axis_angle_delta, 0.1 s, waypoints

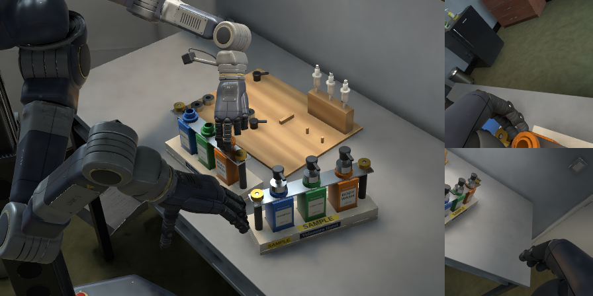R 271 -521 384, 0 0 -100, 98 20 0, 96, tips 15 -12 123, 21 106 124, 4 106 125, -13 107 122, -28 104 102. L 397 -20 153, -1 -1 -100, 29 96 -1, 34, tips 15 -21 125, 24 -69 126, 6 -70 125, -10 -43 56, -22 -42 51. Base. Camera 212 -1287 1160, 10 77 -63, 98 -19 -7

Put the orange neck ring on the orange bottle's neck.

right position: 0.0 0.1 0.0; rotation: -0.21 -0.27 -0.94 0.9
left position: 0.0 0.1 -1.2; gripper: 1.9; thumb: 0.1 -1.2 -0.2; index: -0.1 0.7 -0.1; middle: 0.0 0.5 -0.1; ring: 0.0 0.0 0.0; little: 0.0 0.0 0.0
base: 0.0 -0.1 0.0
